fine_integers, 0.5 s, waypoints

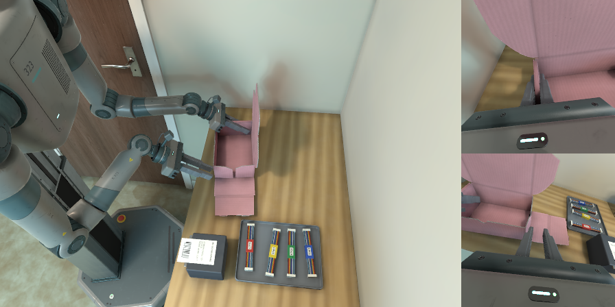R 454 5 883, 80 -12 -59, -10 -99 6, 26. L 623 247 822, 80 -11 -58, -10 -99 4, 9. Base. Camera 513 -639 1794, 3 62 -78, 99 -11 -5
45415,521,88325,27112,-898,13751,2611,62282,24730,82234,27246,-1183,13916,876,0,0,0

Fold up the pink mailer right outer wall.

44315,-3660,81264,26712,-620,13816,0,62453,24843,83564,26810,-614,13480,0,8,1,2
